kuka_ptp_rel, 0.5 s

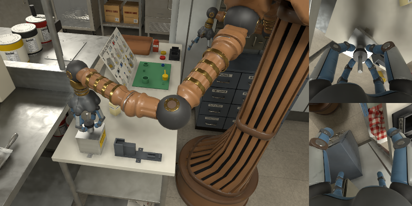R joints -73 -48 77 122 47 -96 58, 459 -487 99, 10 0 -100, 73 -68 7, 195, tips 0 -110 179, 109 0 179, 0 109 179, -109 0 179. L joints 89 67 -89 94 67 -92 110, 543 657 167, 0 0 -100, 27 -96 0, 53, tips 0 36 179, 36 0 179, 0 -37 179, -36 0 178. Torso joints 448. Base. Camera -80 1126 926, 39 -65 -65, -84 -54 4

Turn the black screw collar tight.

R: PTP_REL {A1 -0.05, A2 -0.06, A3 0.15, A4 0.12, A5 0.12, A6 -0.14, A7 0.06}
L: PTP_REL {A1 -0.38, A2 -4.84, A3 5.14, A4 0.07, A5 -4.79, A6 -4.75, A7 42.82}
L: GRIP(52.9)
SET_torso({t1 -1.5})
